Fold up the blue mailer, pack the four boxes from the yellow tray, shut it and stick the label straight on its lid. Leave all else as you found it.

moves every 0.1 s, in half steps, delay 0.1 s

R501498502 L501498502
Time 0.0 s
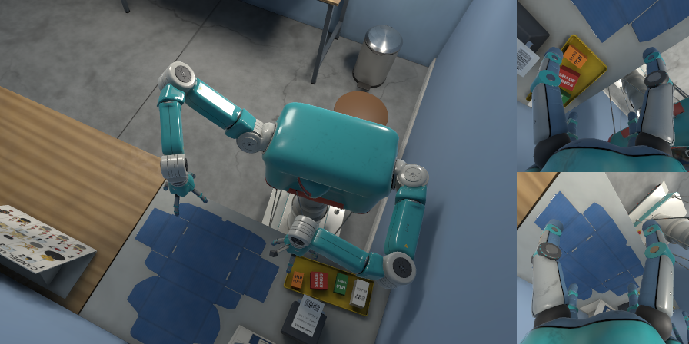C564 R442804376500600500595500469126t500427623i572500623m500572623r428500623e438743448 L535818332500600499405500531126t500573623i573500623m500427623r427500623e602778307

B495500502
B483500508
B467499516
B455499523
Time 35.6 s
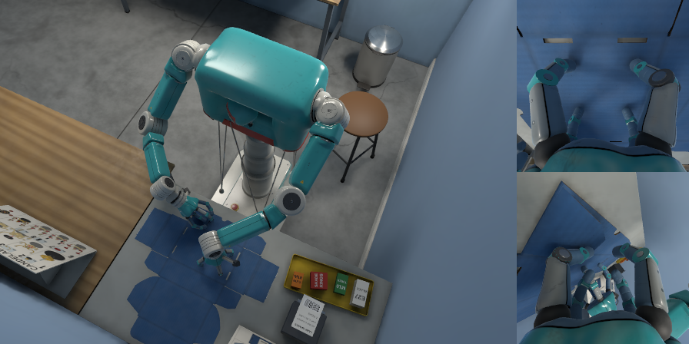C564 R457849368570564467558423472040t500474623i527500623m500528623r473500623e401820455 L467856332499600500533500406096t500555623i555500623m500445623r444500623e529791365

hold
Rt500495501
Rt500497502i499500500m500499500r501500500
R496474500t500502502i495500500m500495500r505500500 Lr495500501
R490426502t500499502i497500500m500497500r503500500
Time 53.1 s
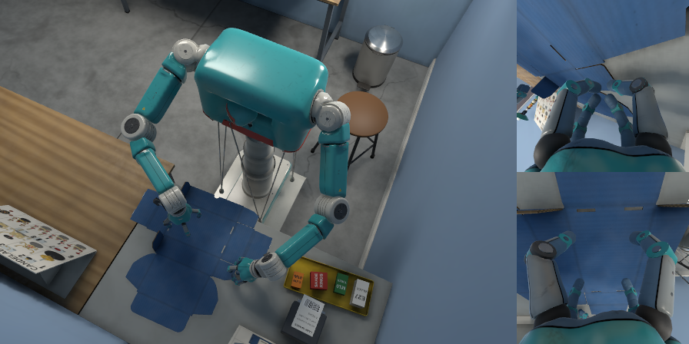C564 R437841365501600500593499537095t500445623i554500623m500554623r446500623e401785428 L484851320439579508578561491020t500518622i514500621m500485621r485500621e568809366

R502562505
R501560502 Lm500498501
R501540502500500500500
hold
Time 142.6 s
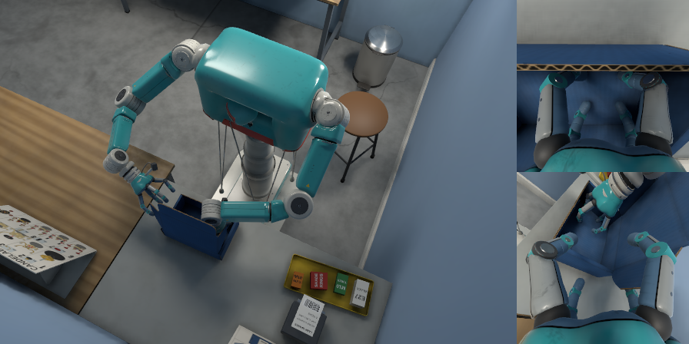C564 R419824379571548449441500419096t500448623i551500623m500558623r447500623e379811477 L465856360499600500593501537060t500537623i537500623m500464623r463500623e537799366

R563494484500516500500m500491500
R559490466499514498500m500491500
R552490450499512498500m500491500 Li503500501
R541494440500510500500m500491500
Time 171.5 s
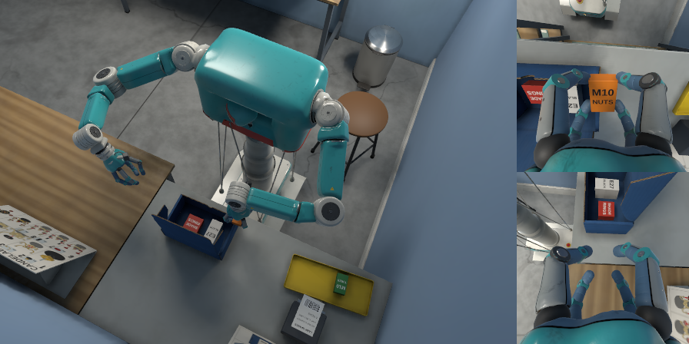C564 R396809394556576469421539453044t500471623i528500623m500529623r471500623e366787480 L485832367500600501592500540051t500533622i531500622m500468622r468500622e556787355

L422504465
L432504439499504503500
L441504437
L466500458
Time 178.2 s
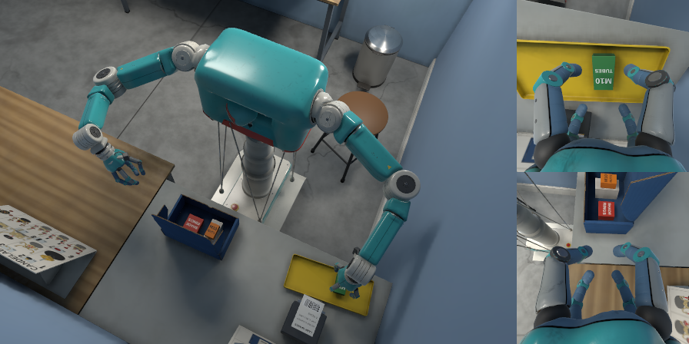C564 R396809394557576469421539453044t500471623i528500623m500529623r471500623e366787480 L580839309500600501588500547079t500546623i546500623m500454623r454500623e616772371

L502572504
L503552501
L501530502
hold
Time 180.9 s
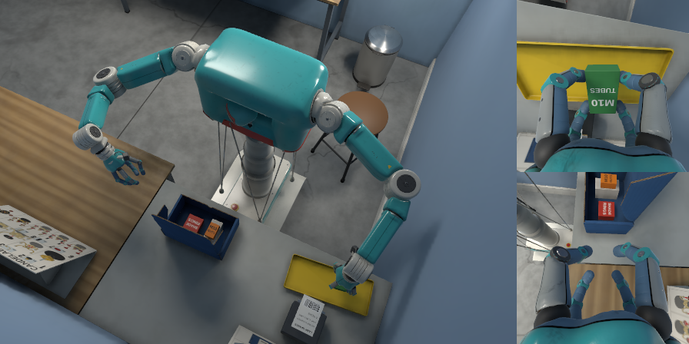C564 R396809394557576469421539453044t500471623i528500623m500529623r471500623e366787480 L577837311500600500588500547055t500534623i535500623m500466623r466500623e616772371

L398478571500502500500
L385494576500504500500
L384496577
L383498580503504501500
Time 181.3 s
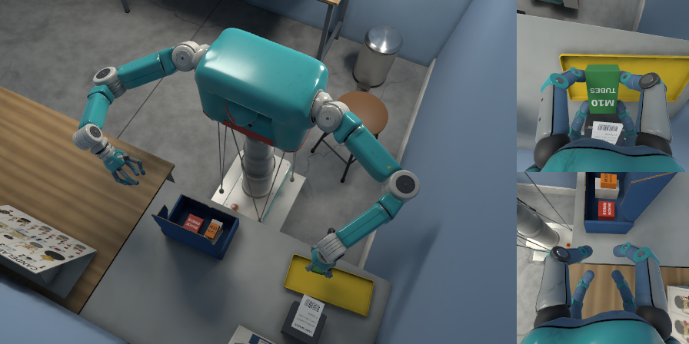C564 R396809394557576469421539453044t500471623i528500623m500529623r471500623e366787480 L555832325500600500589500545055t500534623i535500623m500466623r466500623e614771369

L384498579501504502500e443526467
L384496579500504500500
L384496579
L384496579500504500500
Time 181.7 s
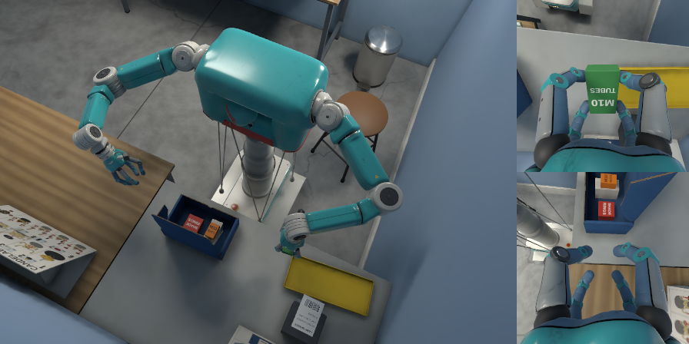C564 R396809394556576469421539453044t500471623i528500623m500529623r471500623e366787480 L530832342500600500591500542055t500534623i535500623m500466623r466500623e602777362

L386496578
L385496581501504502500
L386496578
L384498579500504500500
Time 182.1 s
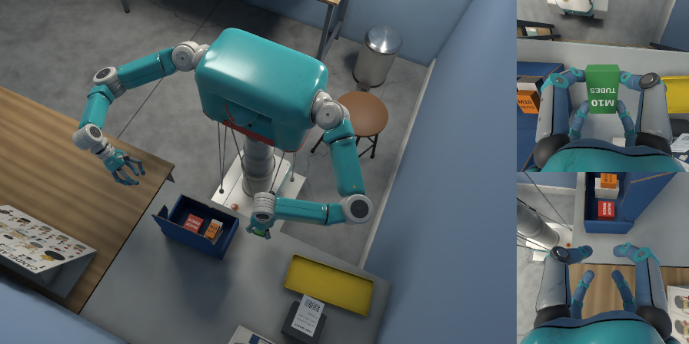C564 R396809394556576469421539453044t500471623i528500623m500529623r471500623e366787480 L505832359500600500592500540055t500534623i535500623m500466623r466500623e580784356

L386498574500504500500
L384498559
L384498540501502502500
L389500513
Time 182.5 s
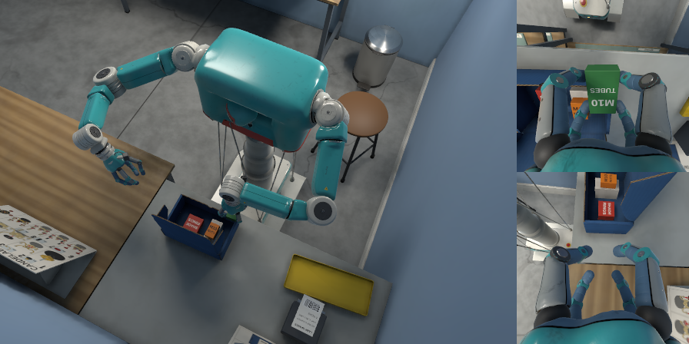C564 R396809394556576469421539453044t500471623i528500623m500529623r471500623e366787480 L480832372500600501592500538055t500534623i535500623m500466623r466500623e553788356

L397502492498502501500
L401502477498502501500
L404500473
L403502471500502500500
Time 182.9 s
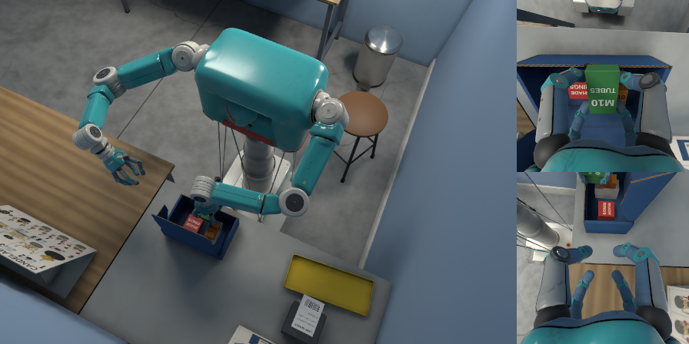C564 R396809394556576469421539453044t500471623i528500623m500529623r471500623e366787480 L457833370500600501593500537055t500534623i535500623m500466623r466500623e532786362

L411502473
L446500483
L481496493499500503500
hold
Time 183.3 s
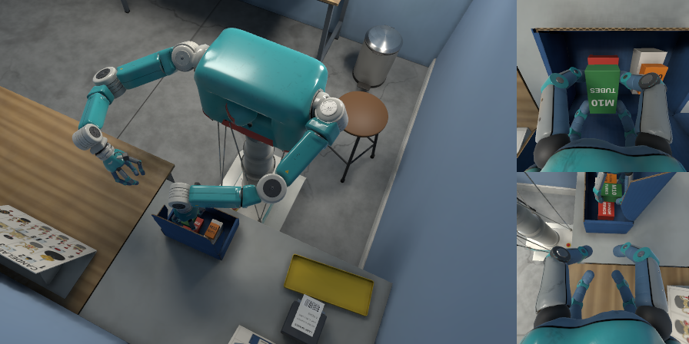C564 R396809394557576469421539453044t500471623i528500623m500529623r471500623e366787480 L442834365501600501593499536055t500534623i535500623m500466623r466500623e515781372

hold
L501534502498500501500
L501566502
L503566503
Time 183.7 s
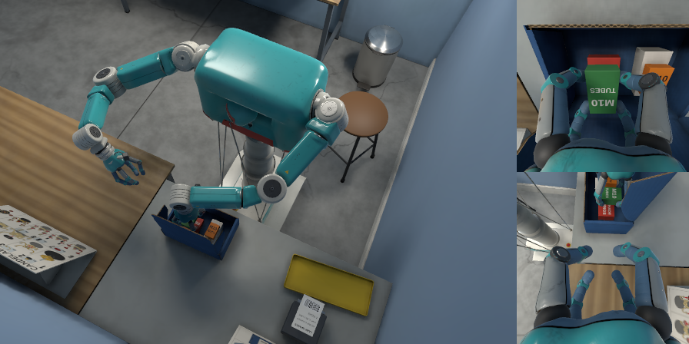C564 R396809394557576469421539453044t500471623i528500623m500529623r471500623e366787480 L442839365500600500593500536055t500534623i535500623m500466623r466500623e515782372

L501546502t500493498i490500497m501510498r509500498
L501524502t500498499i496500499m500503499r503500499
Lt500501500i501500500m500499500r499500500
Lt500502500i502500500m500498500r498500500
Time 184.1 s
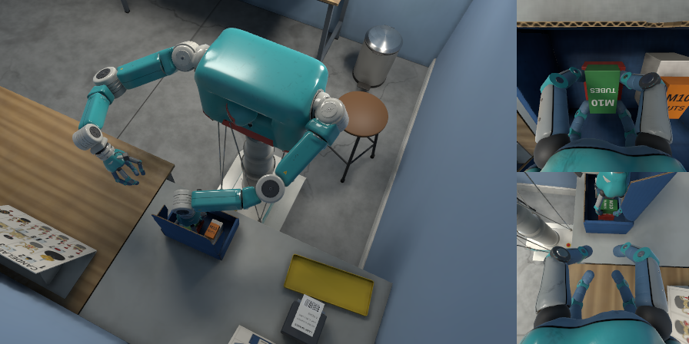C564 R396809394557576469421539453044t500471623i528500623m500529623r471500623e366787480 L442848365500600500593500536057t500535623i536500623m500465623r465500623e514787375

Lt500503500i503500500m500497500r497500500
Lt500504500i504500500m500496500r496500500
Lt500507500i506500500m500493500r493500500
Lt500505500m500495500r495500500
Li503500500m500497500r497500500
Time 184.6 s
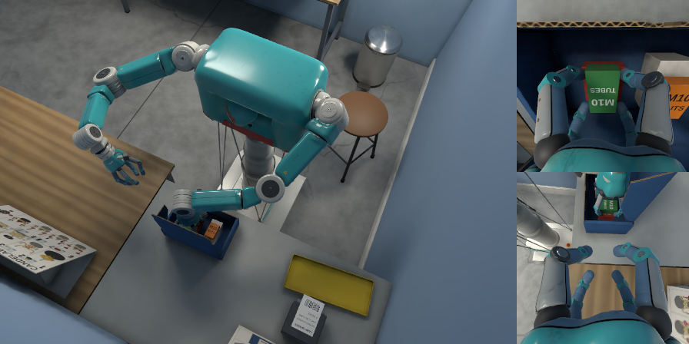C564 R396809394557576469421539453044t500471623i528500623m500529623r471500623e366787480 L442848365499600500593500536065t500539623i539500623m500461623r461500623e514787375

Li501500500
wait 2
R535466480 L503446501e503472483
R569436460 L503400503502498499500t500496500i496500500m500504500r504500500
R587424449 L515406504509482505500t500488500i488500500m500512500r512500500
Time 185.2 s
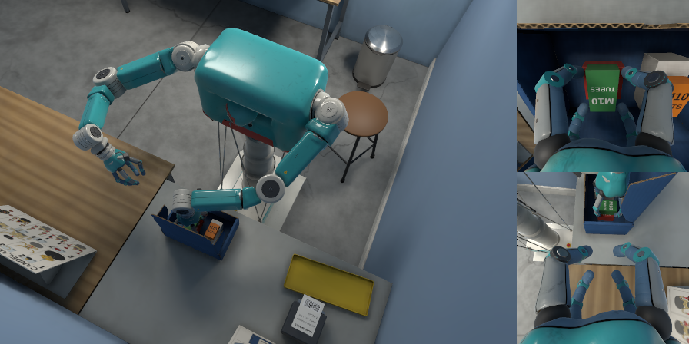C564 R398806392557576469421540453044t500471623i528500623m500529623r471500623e366787478 L442844365500600500593500536071t500542623i542500623m500458623r458500623e514785373

R586426452 L526444513516464510500t500488500i488500500
R583424451500502500500 L531472515521454512500t500488500i488500500m500512500r512500500
R583426447501502502500 L533484514525448515500t500492500i492500500m500508500r508500500
R578436436501502511500 L535492515526446514500t500496499i494500499m500505499r506500499
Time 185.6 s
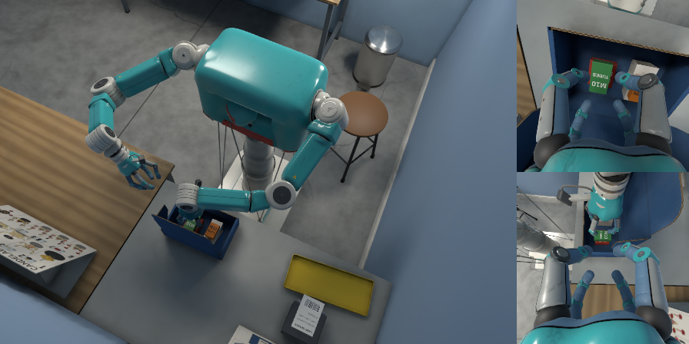C564 R417791382556576469421540454044t500471623i528500623m500529623r471500623e370781462 L447830367492599509583501556049t500530623i531500623m500469623r469500623e523784366

R574448422500504520500 L536494517526444514500t500497500i497500500m500502500r502500500
R563466407500506533500 L534492517525444515500m500501500r502500500
R556480395499508547500 L536492517525444515500t500496499i494500498m500506498r506500498e575546492
R550488392497508552500 L536492517525446515500t500500501i499500500m500500501r501500500
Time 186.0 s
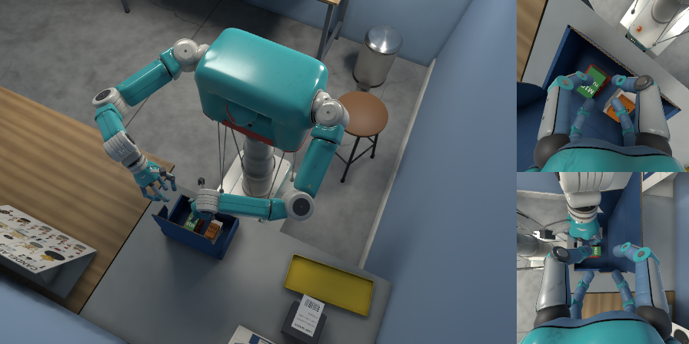C564 R432781365544584468415528456044t500471623i528500623m500529623r471500623e381768440 L453829370474594521554496584039t500525623i526500623m500473623r473500623e538794363

R543492397498508549500 L537494518526446514500t500497499i494500499m500505499r505500499
R526496437499506531500 L535494519526446514500t500500501i500500501m500500501r500500501
R508498479 L534494517525444515500t500497499i497500499m500503499r502500499
L528496518525444515500t500494498i493500498m500507498r507500498
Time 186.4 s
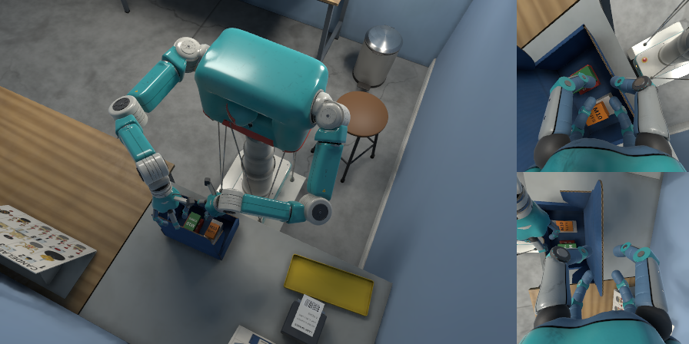C564 R441779345514593466408499461044t500471623i528500623m500529623r471500623e401755423 L461828374455586523518483597034t500523623i522500622m500476622r477500622e554804364

R497496503498500501500 L525504515525448515500t500501500i501500501m500500501r499500501
L523530507518462511500t500502501
L520550504511476506500
L511538504505488502500
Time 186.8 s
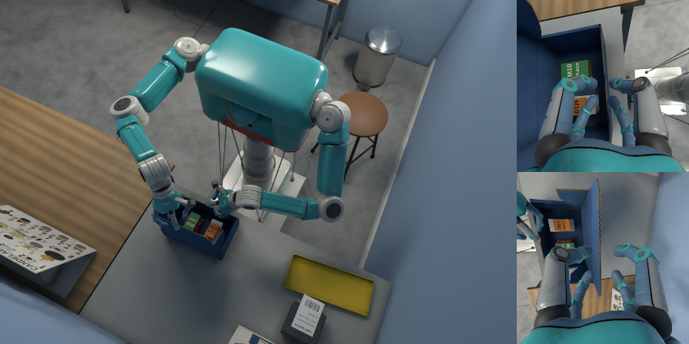C564 R440779345512593465408498461044t500471623i528500623m500529623r471500623e402755423 L466830376438577517486467593031t500522622i521500623m500478623r479500622e566815371

hold
Li501500500
R501498502
R501502502502500499500 L500500500
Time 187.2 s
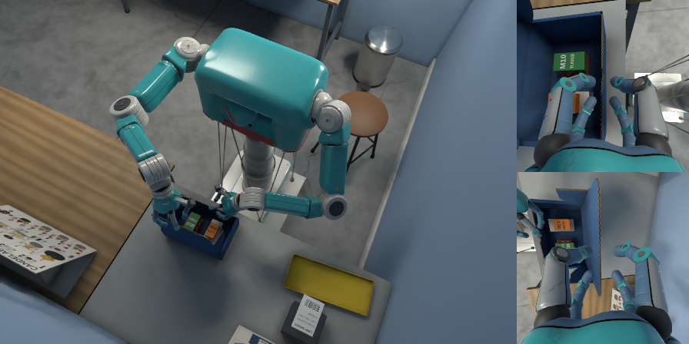C564 R440779345512593465408498461044t500471623i528500623m500529623r471500623e402755423 L467835377437576516481465592033t500523623i523500623m500477623r477500623e569818374

R501520502504500498500 L499512498
R501538502507500497500 L499526498
R502548504509500496500 L497532499
R503546503507498497500t500504500i495500500m500495500r504500500 L497532497
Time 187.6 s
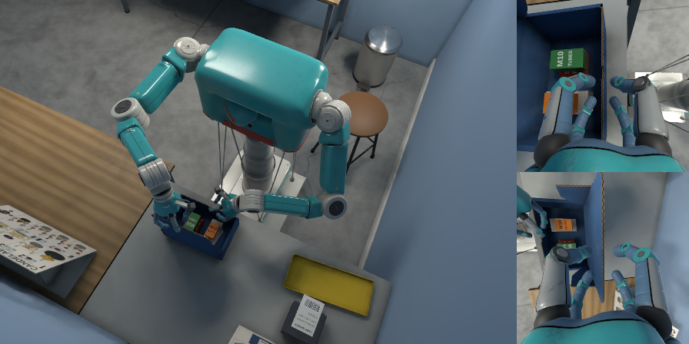C564 R440785345514594469408501461044t500471623i528500623m500529623r471500623e402757423 L467839376437576516481465592033t500523623i524500623m500477623r477500623e570819375

R502528504504498498500t500505500 L498532496
R501508502502500499500t500505500i495500500m500494500r505500500 L498530496
Rt500505500i494500500m500494500r505500500 L500518500
Rt500505500i495500500m500494500r505500500
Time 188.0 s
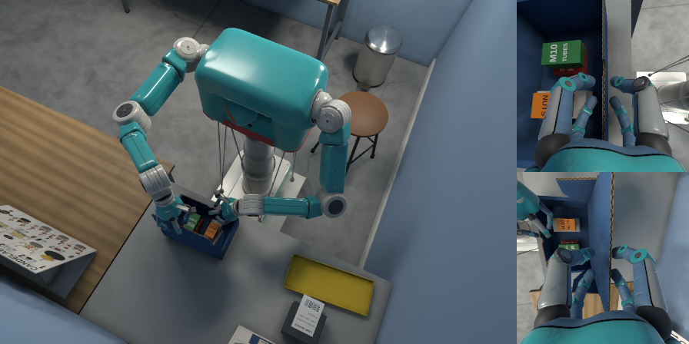C564 R440791345516595472408503461034t500476623i524500623m500524623r475500623e402761423 L466845375436576516481465592030t500523623i524500623m500480622r477500623e570821377

Rt500505500i494500500m500494500r505500500 Lm500495501
Rt500505500i494500500m500494500r505500500 Lt500496500i495500500m500502501r504500500
Rt500505500i494500500m500494500r505500500 Lt500495500i494500500m500504501r505500500
Rt500505500i494500500m500494500r505500500 Lt500495500m500505500r505500500
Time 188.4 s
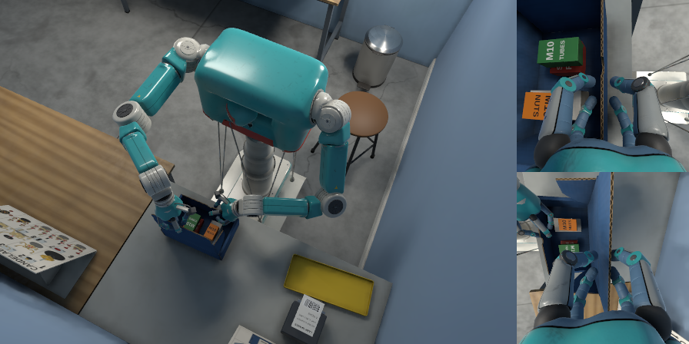C564 R440791345516595472408503461022t500482623i518500624m500518624r481500623e402761423 L466847375437576516481465592030t500522623i522500624m500478623r478500623e570822378

Rt500505500i494500500m500494500r505500500 L500496500t500495500i494500500m500506500r505500500
Rt500505500i494500499m500494499r505500500 Lt500495500i494500500m500506500r505500500
Rt500505500i494500499m500494499r505500500 Lt500495500i494500500m500506500r505500500
Rt500505500i494500500m500494500r505500500 Lt500495500i494500500m500506500r506500500
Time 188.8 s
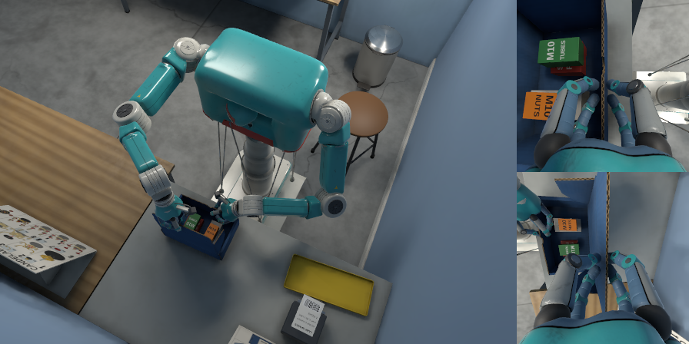C564 R440791345516595472408503461010t500488623i512500623m500511623r486500623e402761423 L466847375437576516481465592018t500515623i515500624m500485624r483500624e570822378

Rt500505500i495500500m500495500r505500500 Lt500495500i494500500m500506500r501500500
Rt500500499i500500499m500500499r506500500 Lt500499499i494500499m500506499r500500499
Rt500511494i484500490m500484490r515500491 Lt500500499i493500499m500507499
Rt500520486i471500477m500471477r528500479 Li494500499m500506499
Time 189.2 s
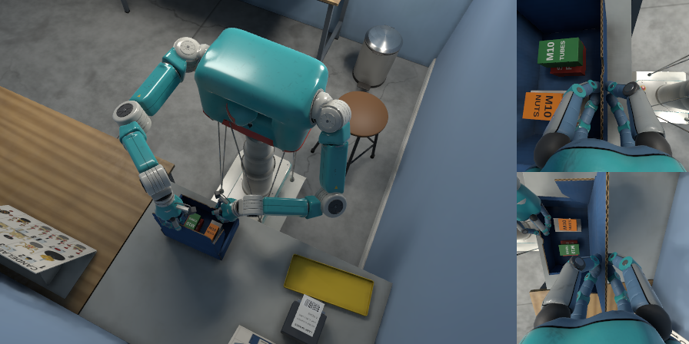C564 R440790345516595472408503461006t500490624i510500624m500509624r489500624e402761423 L466847375437576516481465592008t500513623i509500624m500491624r484500624e570822378

R501498502t500527479i463500465m500463466r535500466 Li494500500m500506500
Rt500525480i464500466 Lt500490495i485500491m500515491r515500493
Rt500524481i465500467m500466467 Lt500481488i473500478m500527478r528500482
Rm500466468 Lt500481488i472500476m500528476r527500482
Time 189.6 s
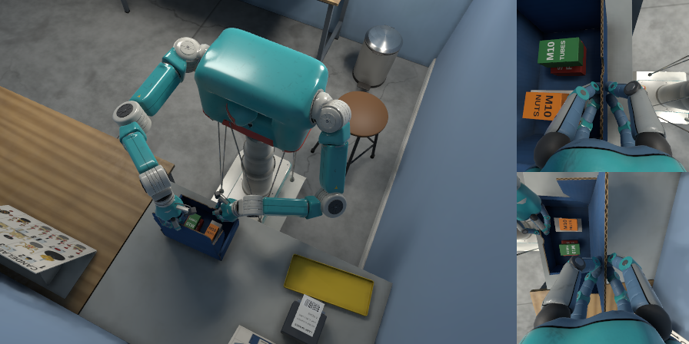C564 R440791345516595472408504461000t500493622i507500622m500507622r491500623e402761423 L466847375437576516481465592003t500511622i507500624m500494624r488500622e570822378

Ri466500468 Lm500526477
Lt500483489i470500474m500529474r527500481
Lt500481486i468500470m500532470r529500477
Lt500479484i465500465m500534466r532500473
Li466500466
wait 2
R501494502 L502494504
hold
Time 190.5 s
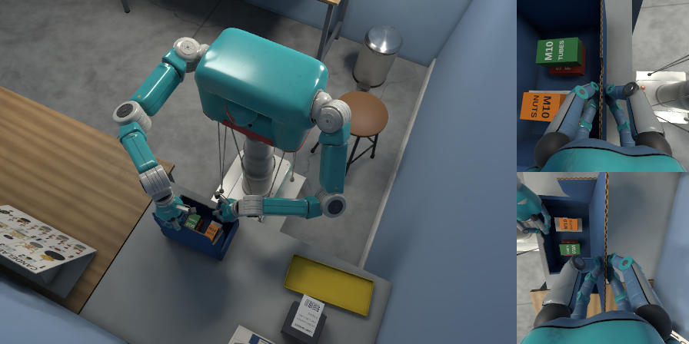C564 R440791345516595472408504461000t500493622i507500622m500507622r491500623e402761423 L466847375437576516481465592000t500508621i506500623m500495623r489500621e570822378

hold
hold
R504502509478500510500 L501498502
R508506518456500520500t500523482r535500466 L501500502
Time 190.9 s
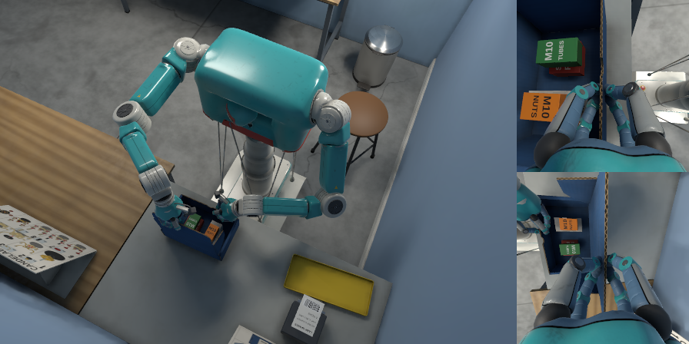C564 R440791345515594471408502461000t500493622i507500622m500507622r491500623e402761422 L466847375437576516481465592000t500508620i506500623m500495623r489500621e570822378

R510508526446500522500 L501502502
R509512524445500523500e451524538 L501502502
R506516517445500525500
R501522508447498524500
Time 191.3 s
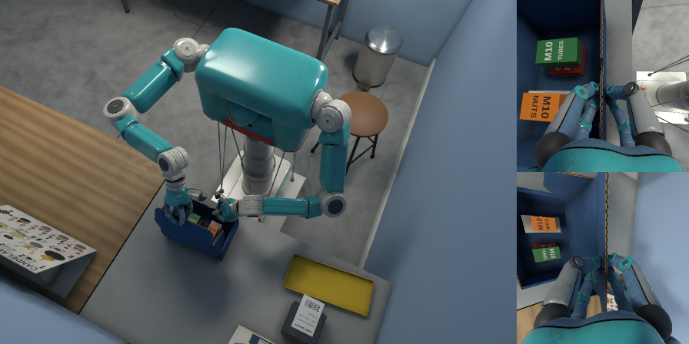C564 R442792349500578437410473466000t500494622i507500622m500507622r491500623e392766430 L466847375437576516481465592000t500508620i506500623m500495623r489500621e570822378

R492532488447498524500 Lt500480485i465499465r531499474
R486544469447500524500
R480554456447500524500
R477562449447500524500e514582516
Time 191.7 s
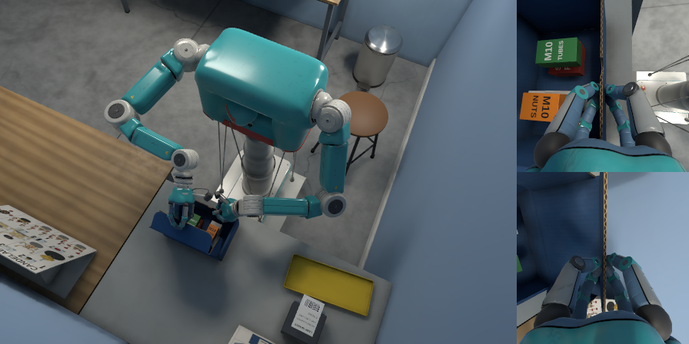C564 R440798345490547413417448482000t500493622i507500622m500507622r492500622e388775434 L466847375437576516481465592000t500508621i506500623m500495623r489500621e570822378

R476572447447500524500e525590515
R477580449449500523500e538596516
R479586455449500523500e552598514
R483584464454500523500t500522483i466501469r533501468e562584507 Lt500480486i465499465m501534465r531499474
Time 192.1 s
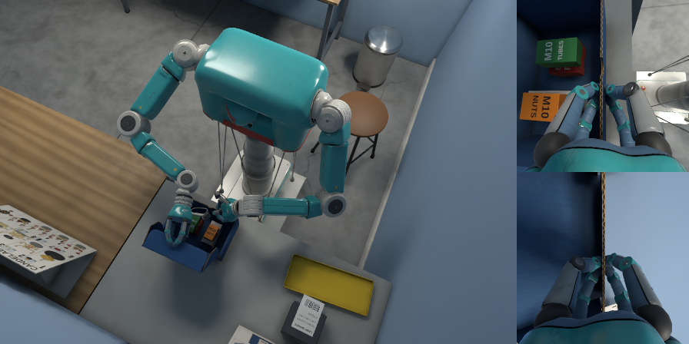C564 R435810333485508401427432506000t500493622i507500622m500507622r492500622e393793437 L466847375437576516481465592000t500508621i506500623m500495623r489500621e570822378

R494560481470500516500
Li465499465m501534465r531499474
Li465499465m501534465r531499474
Li465499464m501534465r531499474
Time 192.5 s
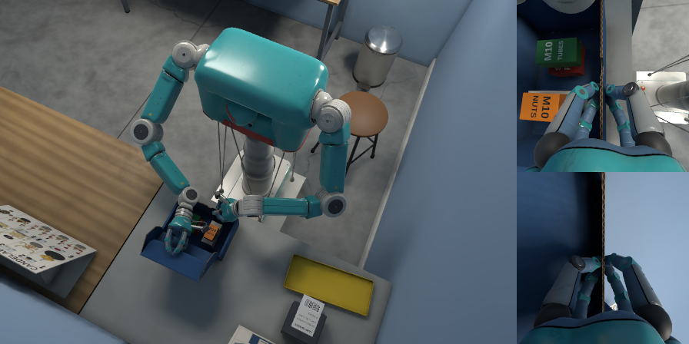C564 R433819329485487402433428520000t500493622i507500622m500507622r492500622e402804438 L466847375437576516481465592000t500508621i506500623m500495622r489500621e570822378

R502504505505500498500t500519487i471501476m501470475r529501475 Lt500478484i463499461m501536461r533499471
R507480515520500491500t500508496i488501493m500487493r513501493 Lt500477482i462499457m501537458r535499468
R511452530538500483500t500499500i501500500m500501500r499500500e453456504 Lt500477481i462499456m501538457r535499467
R516434539547500478500t500498500i502500500m500502500r498500500e447432495 Li462499456m501538456r535499467
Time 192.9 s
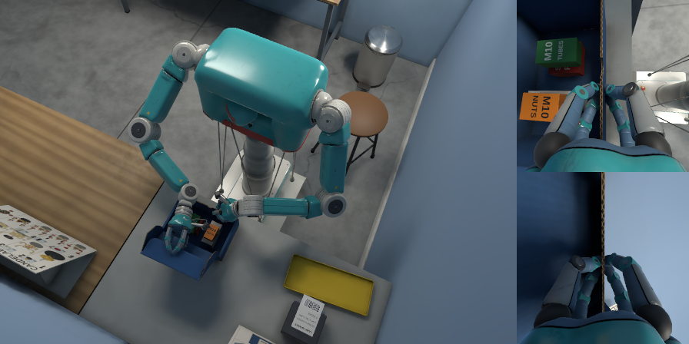C564 R434816330484497401430429513001t500492623i508500623m500507623r492500623e400803438 L466847375437576516481465592000t500508621i506500623m500495622r490500621e570822378

R518434540550500479500t500497499i503500499m500503499r497500499e457418487 Li462499456m501538456r535499467
R519438542550500479500t500497499i503500499m500504499r496500499e469420485 Li462499456m501538456r535499467
R521440545549500478500t500488500i513500500m500514500r488500500e478422486 Lt500481486i466499466m501533467r530499475
R524440553547500478500t500477500i524500500m500525500r477500500e483428488 Lt500492496i484499490m501515490r513499493
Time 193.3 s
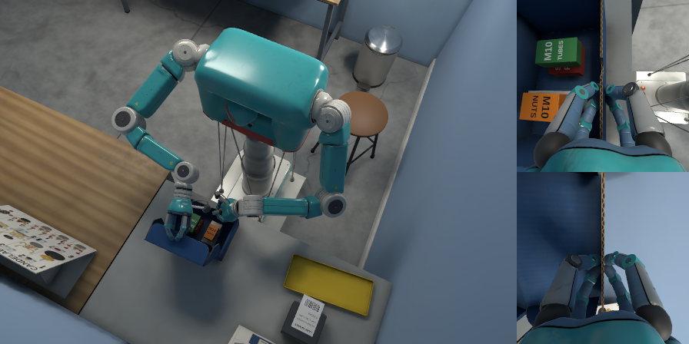C564 R438803340487534407420440489009t500489622i511500622m500511622r488500622e390787437 L466847375437576516481465592000t500508620i506500623m500495622r490500621e570822378

R528436562545500479500t500472501i528500501m500529501r473500501e490428487 L501498502t500501500i501500500m500499500r499500500
R531434563545500479500t500478501i523500501m500524501r477500501e498430486 Lt500502500i502500500m500498500r498500500
R529432553545500479500m500514500 L501498502t500503499i503500499m500497499r496500500
R517438508547502478500m500506500 L501496502t500503499i503500499m500497499r496500500
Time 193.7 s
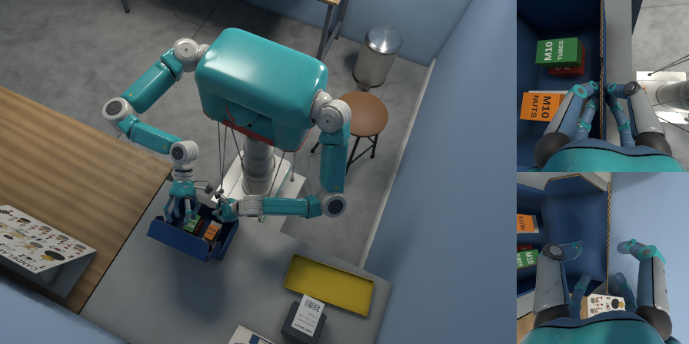C564 R444790353495564424413460472064t500461623i538500623m500538623r462500623e388772434 L466847375437576516481465592005t500510621i508500623m500492623r488500621e570822378

R503448454548500480500 L501494502t500509501i512500500m500488500r490500501
R495460426544500480500 Lt500510502i513500500m500486500
R490478425536500483500 L502494499t500506502i511500500m500490500r495500501
R482502431525500488500 L502482504i504500500m500496500r500500501
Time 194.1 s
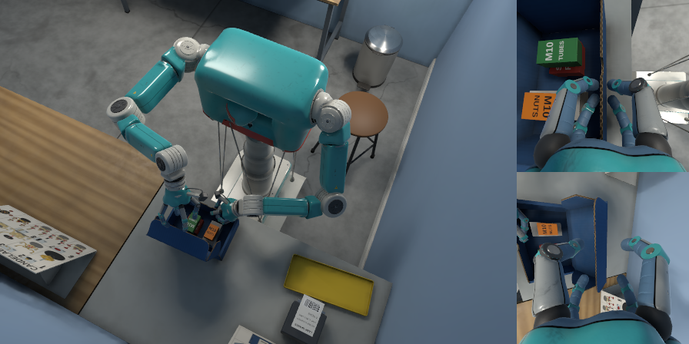C564 R444781344505586449409483462070t500458624i542500623m500542623r458500623e397760426 L466847375437576516481465592024t500519622i518500623m500482622r480500622e570822378

R476526438513500494500 L502466505m500500501r501500501
R479526459 L504450509
R489510485500502500500 L506438513i499500500
L512432525
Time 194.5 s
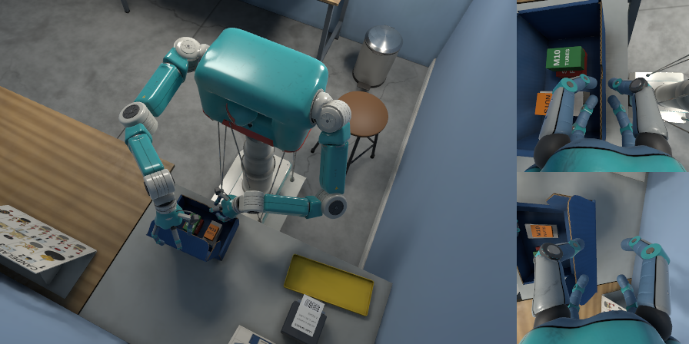C564 R441785333509590457408491461070t500458624i542500623m500542623r458500623e408758420 L467839376437576516481465592026t500520623i521500623m500480623r480500623e570820376

L517430538
R501498502 L513452529
L504480514
hold
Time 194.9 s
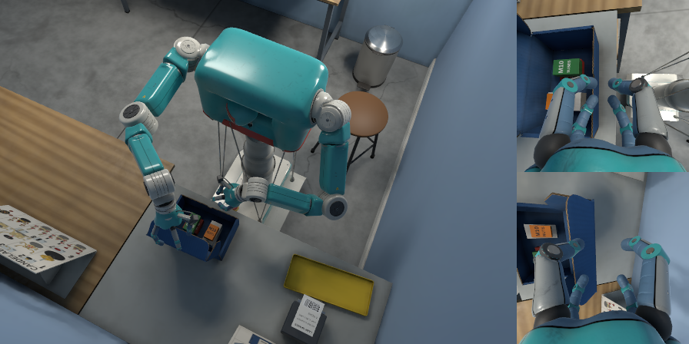C564 R441785333509590457408491461070t500458624i542500623m500542623r458500623e409758419 L470828382437576516481465592026t500520623i520500623m500480623r480500623e569817374

hold
hold
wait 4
R499518498 L534504465485494500500
R501538497 L568510427470490501500e581484494
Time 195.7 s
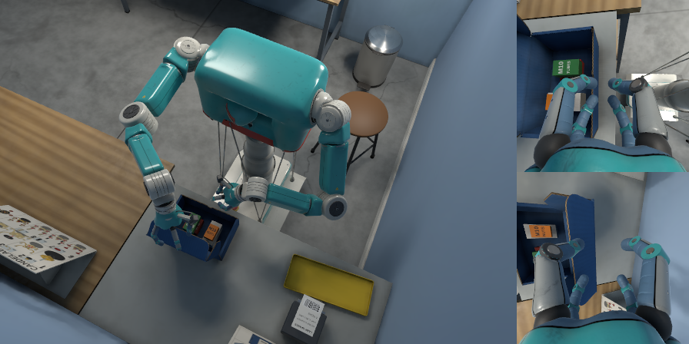C564 R441785333509590457408491461070t500458624i542500623m500542623r458500623e409758419 L470828381437576515481466592026t500520623i520500623m500480623r480500623e569817373

R510536513 L585514413465490501500e598478499
R519518531 L584512414465490501500
R519510546 L583508416464488499500
R521510550 L583504416464488499500
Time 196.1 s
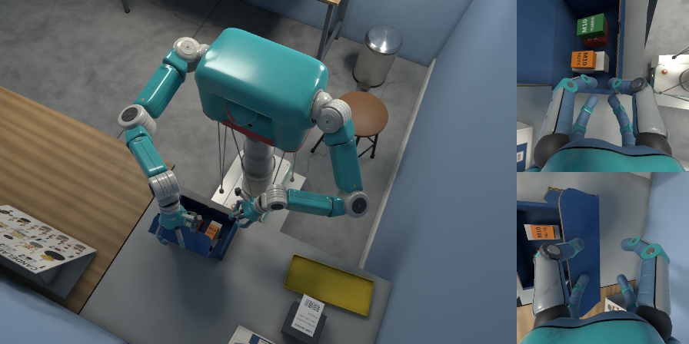C564 R443792336509590457408490461070t500458624i542500623m500542623r459500623e406763421 L488831362436577490473490596026t500520623i520500623m500481623r480500623e587814374

R522512547502500499500e473514517 L585500417465490501500
R522514547504500498500e476510515 L587500416465490501500
R522518547504500498500r498500500 L588500418465488501500
R520522544505500498500 L589500420464488499500
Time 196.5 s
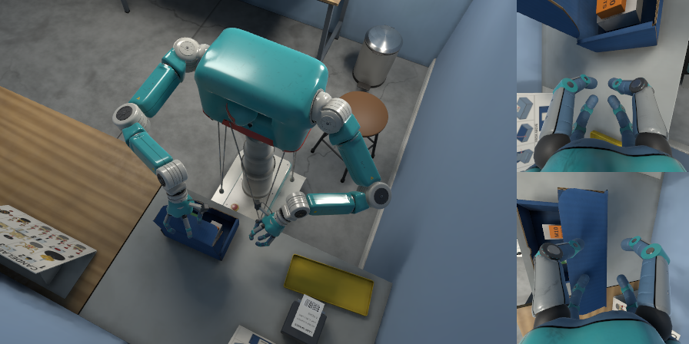C564 R447795346509590458408491461070t500458624i542500623m500542623r459500623e400766424 L506831344438571466466515593026t500519623i520500623m500481623r480500623e606808379

R518530540507500497500r497500500 L591500421462488500500e567472540
R517534536509500496500 L592500423462488500500
R515540533509500496500 L596498426465488501500
R513540529508500494500r497500501 L594496426465490501500
